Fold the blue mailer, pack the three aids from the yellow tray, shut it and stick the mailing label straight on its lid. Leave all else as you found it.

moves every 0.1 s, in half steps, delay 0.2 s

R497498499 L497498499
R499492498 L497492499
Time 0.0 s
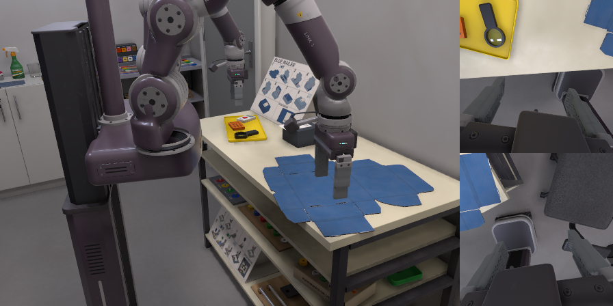C523 R552607443501600500517500401094e509495447 L503610625500600499517499402094e473507583

R499480498e500482500 L499478498e500482500
R497466499e502466499 L499466498e501466502
R497464499e504462501 L497462499e501462504
R497472499e502472499 L497472499e501472502
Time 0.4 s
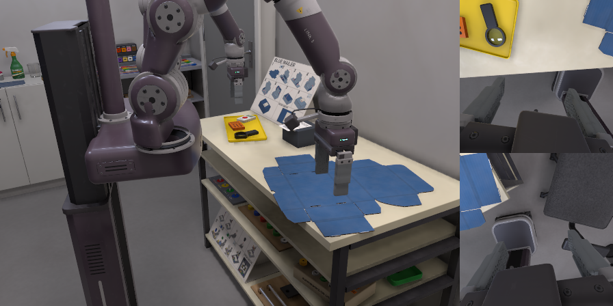C523 R553604443501600500517499401094e508494447 L503607625500600499517499402094e473505583

hold
hold
hold
hold
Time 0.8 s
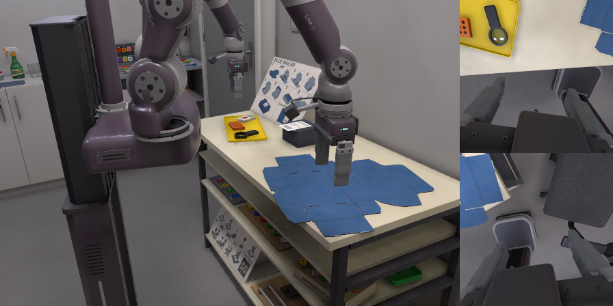C523 R552599443501600500517500401094e509488447 L503603625500600499517499402094e473500583

hold
B501500502
B505502513
B512504531
B518507548
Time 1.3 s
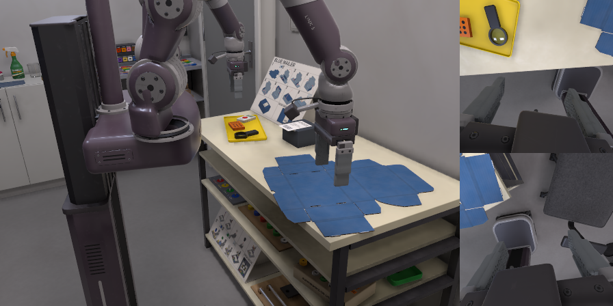C523 R553599443501600500517500401094e509488447 L503603625500600499517499402094e473500583

B522508559
B523509562
B522508557
B517506546
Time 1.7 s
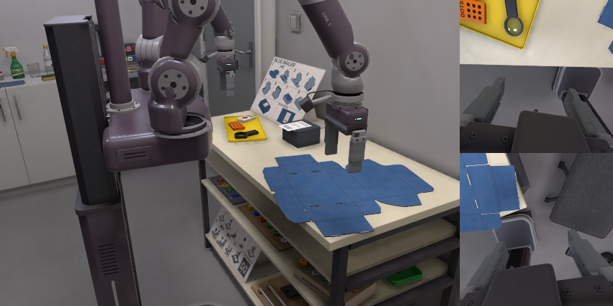C523 R564599461501600500529500404094e521488460 L493603635500600499530499404094e468500590

B511504529
hold
hold
hold
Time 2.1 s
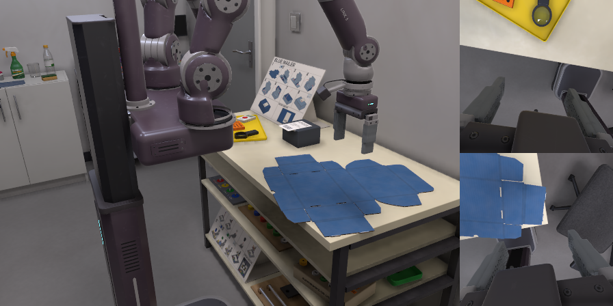C523 R575599483501600499542499409094e531488475 L480604646501600499542499409094e462500597

hold
hold
hold
hold
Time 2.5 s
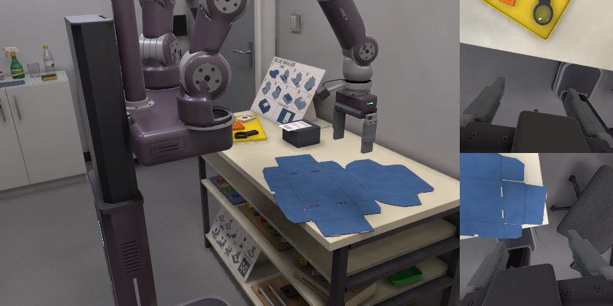C523 R574599482501600500542500409094e531488475 L480603645501600499542499409094e462500598

hold
R500516519504486499500 L510508473502512499466
R505538543507472495500 L526520448503526501500
R510558564511458494500 L542532426503538501500
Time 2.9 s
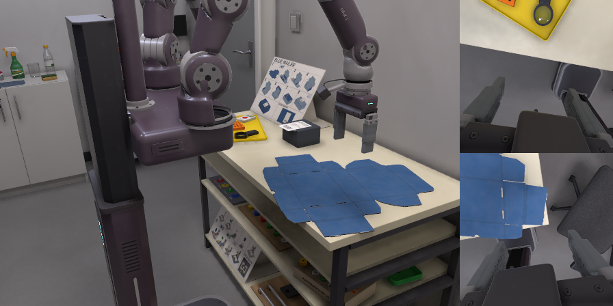C523 R575599483501600500542499409094e531488475 L480603646500600499542499409094e462500598

R511568579514448493500 L549536411503546501500
R511574585516444492500 L551540404504550501500
R509574586516442492500 L552540401504550499500
R509574586516442492500 L550540402502550499500
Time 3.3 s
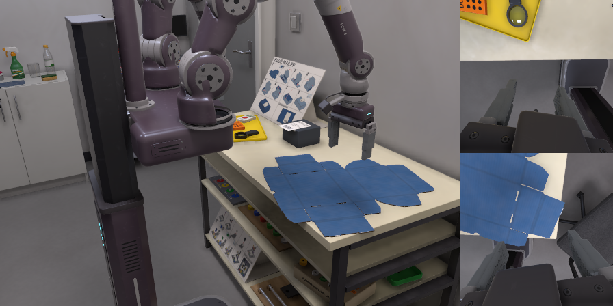C523 R577610495503600507565503424094e538495481 L487610632499600501519501402060e466499591

R509574586518444491500 L550540402502550499500
R510574588518444491500 L551542399502550499500
R512574587518444490500 L551542399502550499500
R510574590518442490500 L551542399502550499500
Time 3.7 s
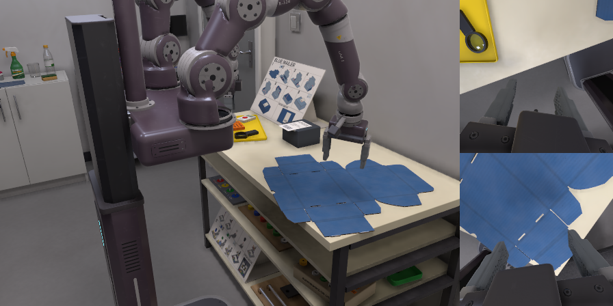C523 R579626514502598519590506458094e545510490 L498618612500600505482505402060e474501583

R509572586516444492500 L552542401504550499500
R507562574514452493500 L552542401504550499500
R507546557513464493500 L551542399502550499500
R503524533509480495500 L550542400502550499500
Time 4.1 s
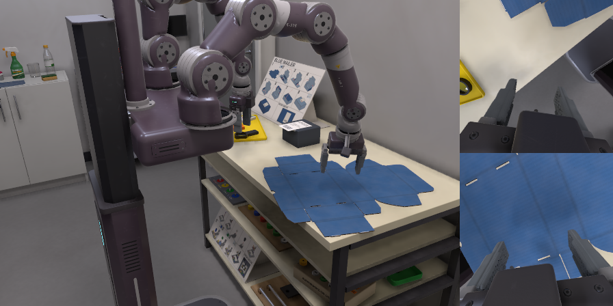C523 R582642532497596529600503498094e548529498 L509628591501600508449507414060e483507574

L551542399502552499500
R498500501502498499500 L551542399502552499500
L551544399502550499500
R500498500 L550544402502550499500
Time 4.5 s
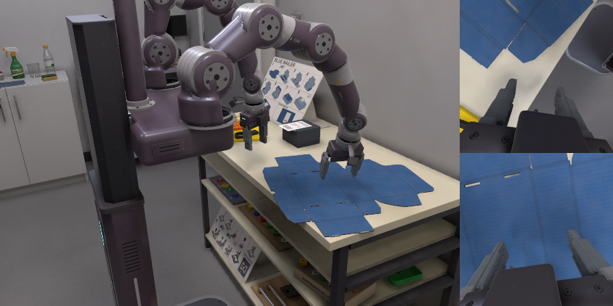C523 R583649540495594533599500515094e549539501 L520636571503599510422509439060e491515561

L551542404502550499500
L543534417502542499500
L532526436500532500500
L519514464500518500500
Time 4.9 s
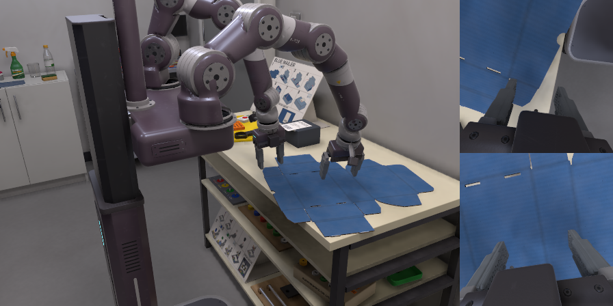C523 R583649540495594534599500515094e549539501 L530646551506599511405509471060e499525547

L506504487499508498500e501510496
Re500500500 Le493506505
hold
hold
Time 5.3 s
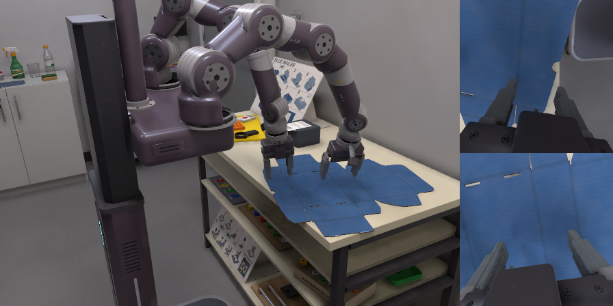C523 R583649540495594534599500515094e549539501 L535650542507599511401509486060e502529541

hold
hold
hold
hold
R496498499
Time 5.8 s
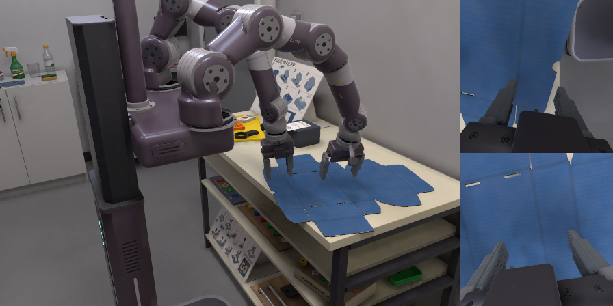C523 R583649540495594534599500515094e549539501 L535649542508599511401509486060e501530542

hold
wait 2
R497512503 L495514504
R496528506 L492530507
R494540508 L488544508
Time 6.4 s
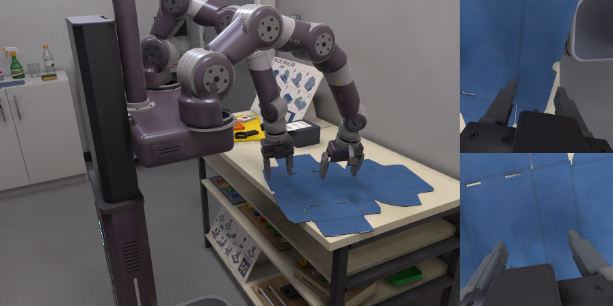C523 R582649540495594534599500515094e549539501 L535649542508599511401510486060e501530542

R494542508 L488548508500498500500
R495534504 L493538505
R496522501 L496526501
R497510499
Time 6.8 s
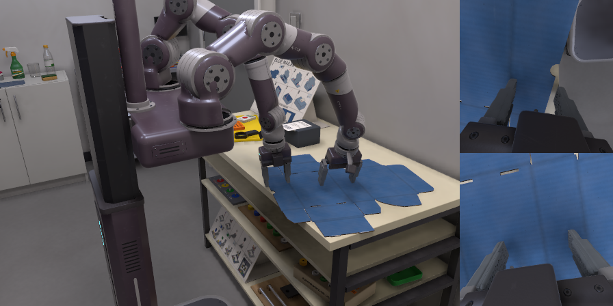C523 R582656541494594534599501515094e549546502 L533658543508599511401509486060e502537542

L498512501
hold
hold
R494518500 L506506504
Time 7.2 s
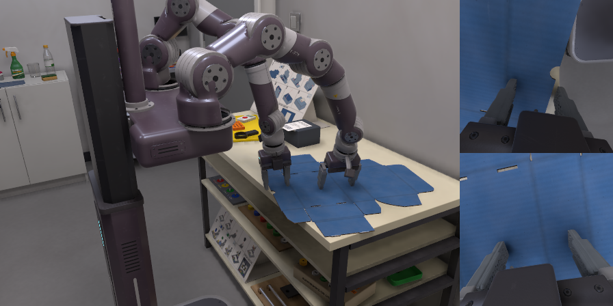C523 R582658541495594534599499515094e549548502 L533660544507599511401509485060e503539543

R490528501 L513500508501502497500
R485528501 L522498509
R481528500 L526496508
R478528499 L522488507
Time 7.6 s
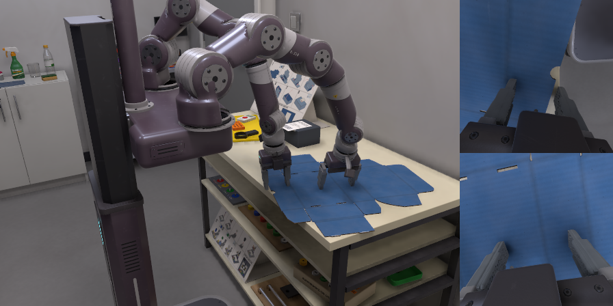C523 R582658541496594534599499515094e549549502 L534660544507599511401508486060e504539543

L522476503
L523466500
L511468502
L512470504
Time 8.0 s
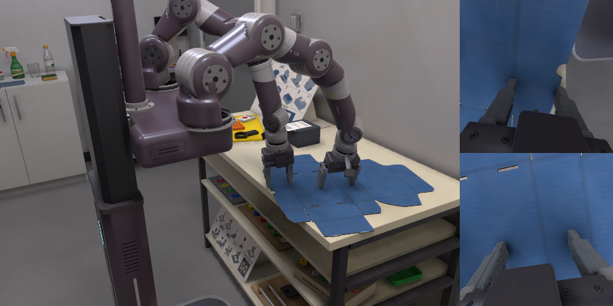C523 R582658541496594534599499515093e549548503 L537657545507599511401509486060e505537544

L510472503
L488480502
R481528500 L465490502
R483528500 L457514517
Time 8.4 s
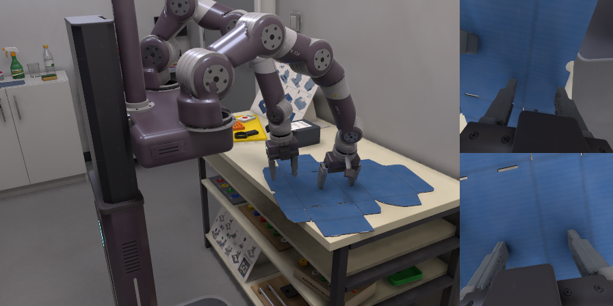C523 R582658541496594534599499515093e549548503 L540652545508599511401510486060e505532544

R485528501 L465536533
L480544541501500502500
L494538536503500501500
L511522524
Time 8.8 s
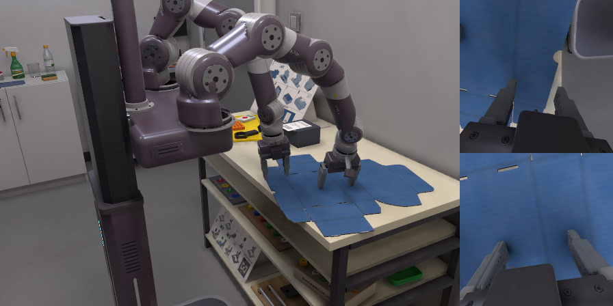C523 R582658541496594534599499515093e549548503 L532654548508599511401510486060e502533546

L521504512
L521488505
L518476504
L520468503
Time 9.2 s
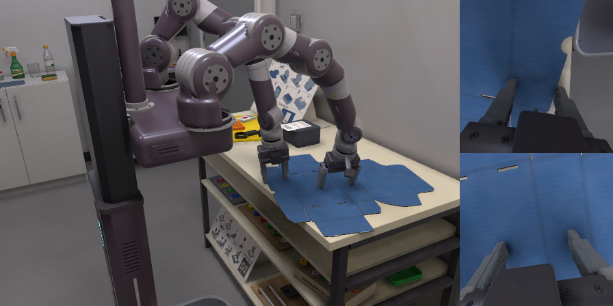C523 R582658541496594534599499515093e549548503 L533659554507599512401509486060e504538549

L516468503
L523464505
L528464507
L537468508
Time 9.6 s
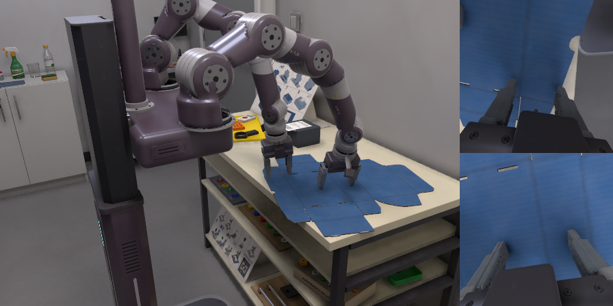C523 R582658541496594534599499515093e549548503 L537654554508599512401509486060e505533549

L546472509
L553482511497498499500
L557492512495498498500
L557504512495500498500
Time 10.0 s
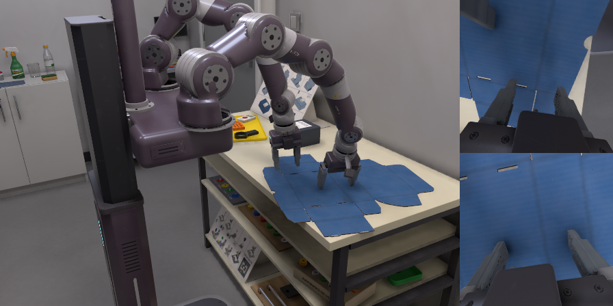C523 R582658541496594534599499515093e549548503 L544647555508599512401509486060e508529550

L557516512496500499500
L550528510
L541534509497500499500
L530538506
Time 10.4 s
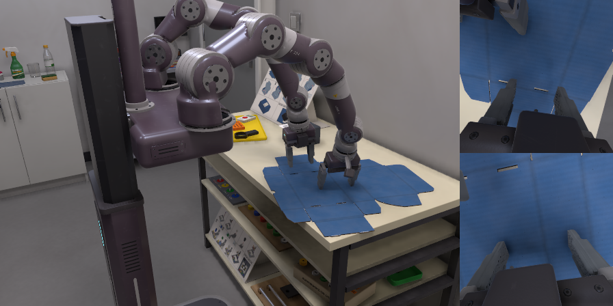C523 R582658541496594534599499515093e549548503 L556647557508599508402509485060e513533553

L521538505
L512534504
L505526502
L501516502
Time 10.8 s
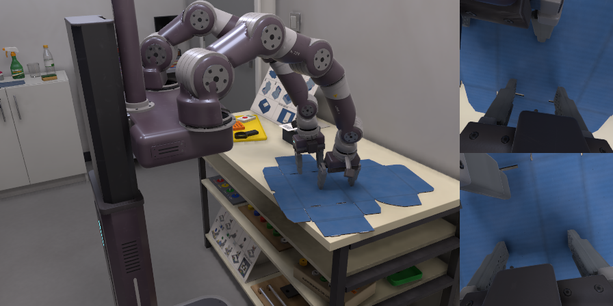C523 R582658541496594534599499515093e549548503 L563655558508599507401509485060e517543554

hold
L500502500
hold
hold
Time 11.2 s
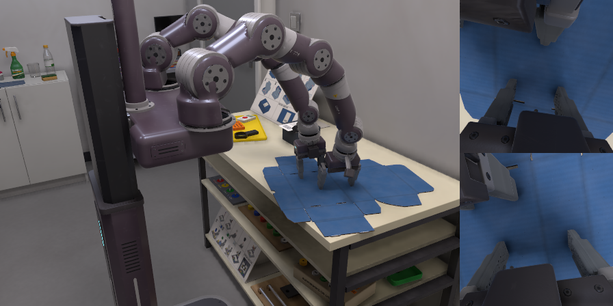C523 R582658541496594534599499515093e549548503 L564658558509599507402510485060e518546554

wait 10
L499498503
L487480500e487480498
R487524500 L473462497
R490514501 L453454487502500499500
R496500501 L438466481501500504500
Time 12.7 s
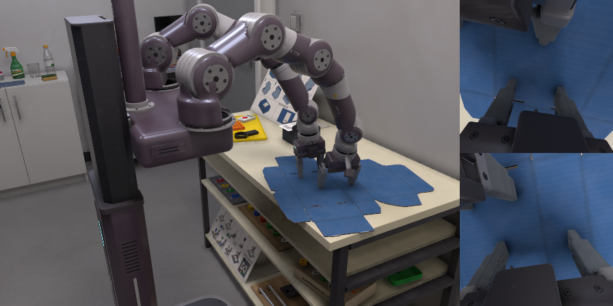C523 R582658541496594534599499515093e549548503 L563657558509599507402509485060e517545554

R497482492 L443498478500500511500
R501462478 L453530476499500515500
R503446461 L459542479498500513500
R505444454 L461536484499498509500
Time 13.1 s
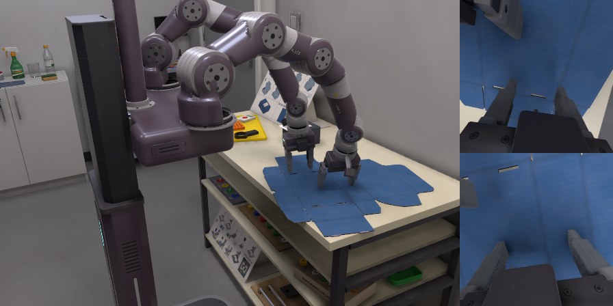C523 R582657541495594533599500515094e549547502 L553652555506600508401507485060e512536552

R501462468 L472520493
hold
hold
hold
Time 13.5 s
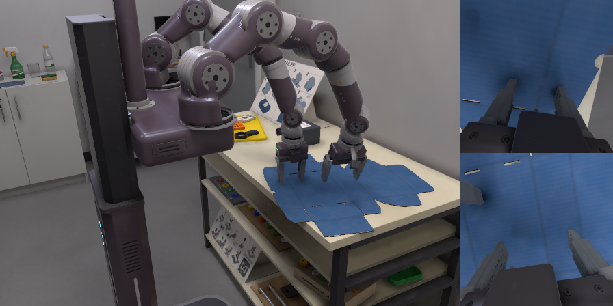C523 R583648533495594534599500515094e549537497 L546659552499600508401500484060e513540550

hold
R498514501 L489484481
R499532503 L479470459499502496500
R499544503 L473472429495502491500
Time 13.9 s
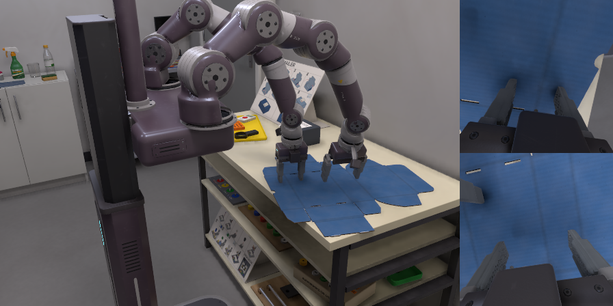C523 R583648533495594534599500515094e549537497 L546659552499600507401500484060e513540550

R499544503 L472484408492500488500
R496538501 L470492396491500486500
R498528501 L471498400490502484500
R498516501 L475510422492502488500
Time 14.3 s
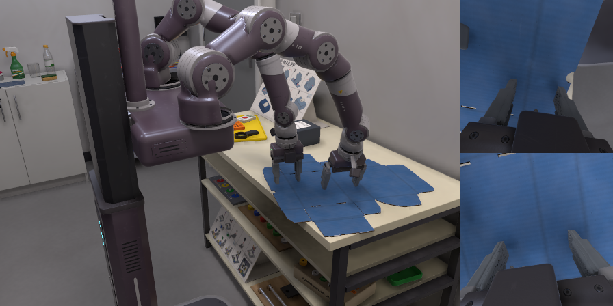C523 R583656534494594534599501515094e551545498 L541654539504600505401505485060e509534542

L484524448493500492500
L493536475
L501534491
R496520499 L509522501
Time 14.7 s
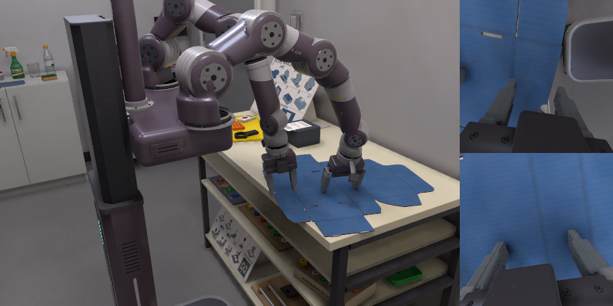C523 R583658534495594534599499515094e551548498 L536656522513599500402513485060e503535532

R493526498 L517508505
R487528498 L521502505
R482528498 L521500505
L518500502
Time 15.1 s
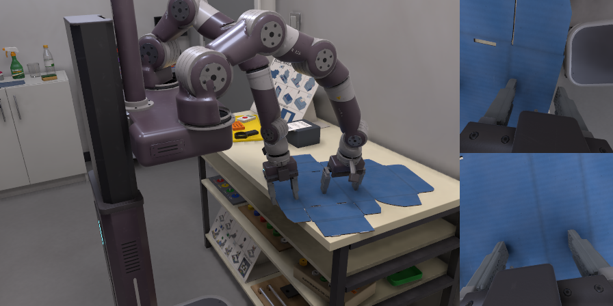C523 R583658534496594534599499515094e551548498 L538661522514599499402513485060e505540532

hold
hold
L520492503
L522484503
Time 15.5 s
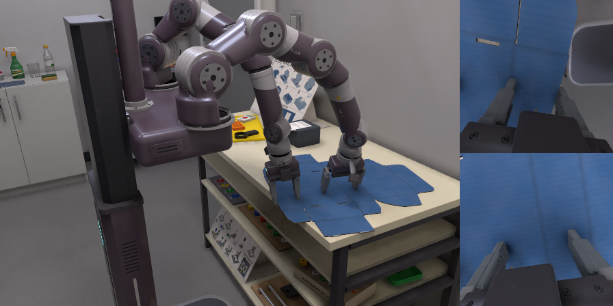C523 R583658534496594534599499515094e551548498 L538661522512599499402512485061e506540532

L524478502
L525474504
L529472503
L531472504
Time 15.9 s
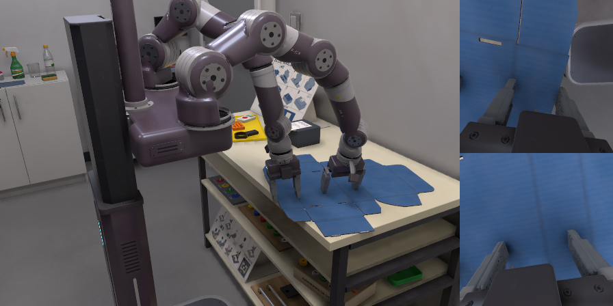C523 R583658534496594534599499515094e551548498 L539659522511599499402511485062e507539532

L533472503
L535472503
L531482504502500493500
hold
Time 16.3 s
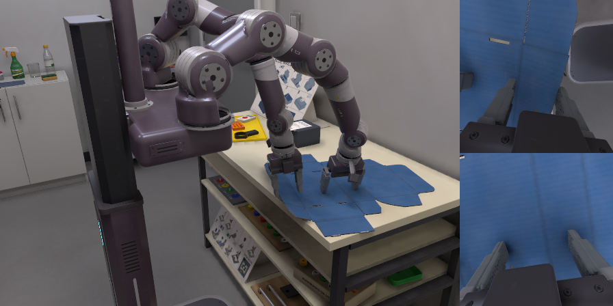C523 R583658534496594534599499515094e551548498 L540654522511599499402511485062e507535533

hold
hold
R487528498 L529492503
R489528500 L532482506502502495500
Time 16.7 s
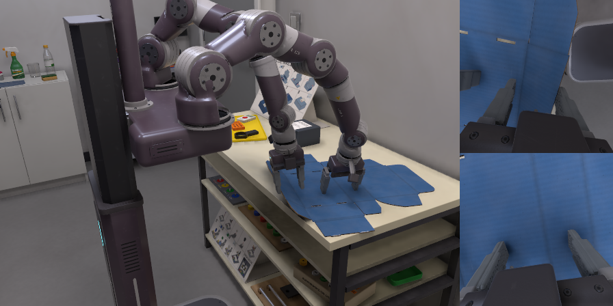C523 R583658534496594534599499515094e551548498 L541652522511599500402511485062e507533533

L517472511511502500500
L488472521517500507500
L465490546515500505500
L457512570509500501500
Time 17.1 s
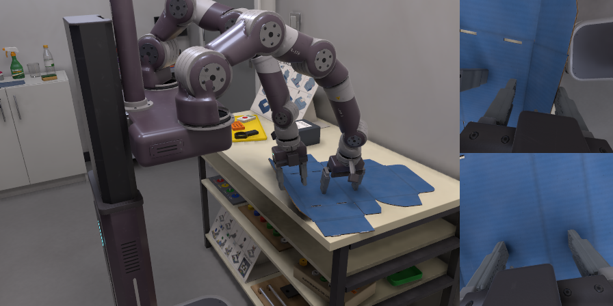C523 R583659534496594534599499515094e551548498 L543649523510599502402510486060e507531533

R492528501 L460534584
R496526501 L466544584503500501500
L480548577503500501500
L496542561504500499500
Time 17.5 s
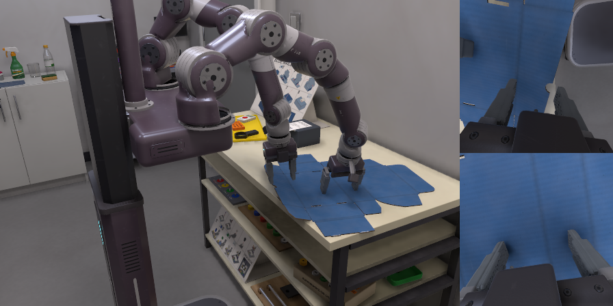C523 R583659534496594534599499515094e551548498 L535650536508599510401509486060e504530538

L513526538
L525508517
L524492507
L518482502
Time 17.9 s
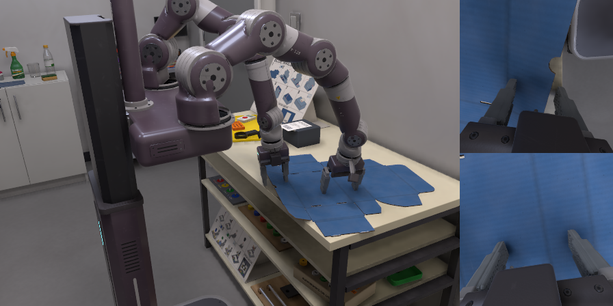C523 R583659534496594534599499515094e551548498 L533659549508599511401510486060e505537546

L518474502
L520468503
L529464505
L536466506
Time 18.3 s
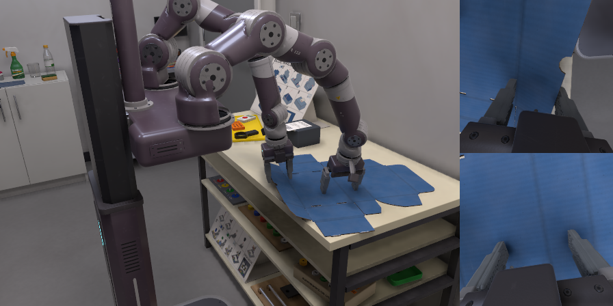C523 R583659534496594534599499515094e551548498 L536655549508599512401510486060e507535546

L545468507e508480506
L554472509e510488509
L563480510497500499500e519498510
L565492511495500498500e524508513
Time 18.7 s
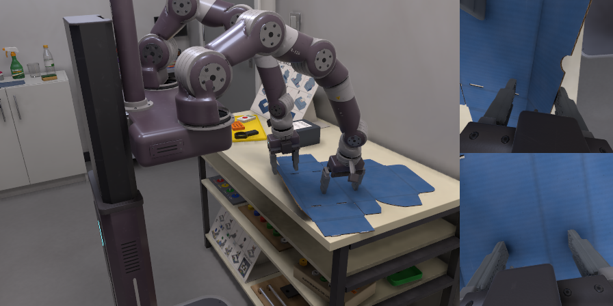C523 R583659534496594534599499515094e551548498 L542648550507599512401509486061e508529547

L566506513
L563516512495502498500
L556528510
L550538510
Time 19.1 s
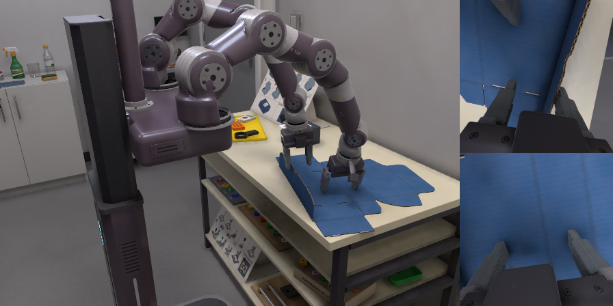C523 R583659534496594534599499515094e551548498 L554646552508599509401509486060e513531550

L537542508
L525544506
L523548505
L521554505
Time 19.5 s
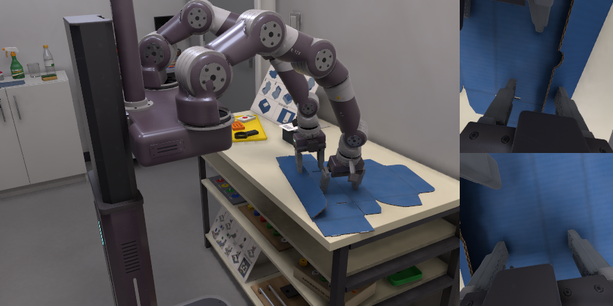C523 R583659534496594534599499515094e551548498 L562651553507600506401508486061e517539551

L517552505
L515548505
R494526502501500502500
hold
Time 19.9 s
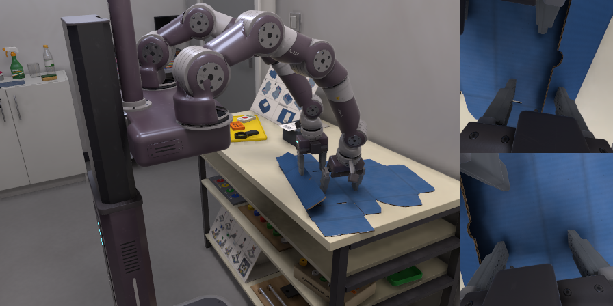C523 R583658534496594534599499515094e551548498 L564653553504600505401505487061e519543552

hold
hold
hold
hold
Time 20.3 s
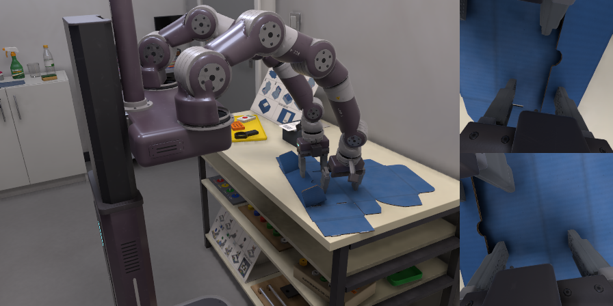C523 R583658534496594534599499515094e551548498 L565655553505600505401506487061e519545552

hold
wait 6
L505524502
L494508502
R496524501 L478488499
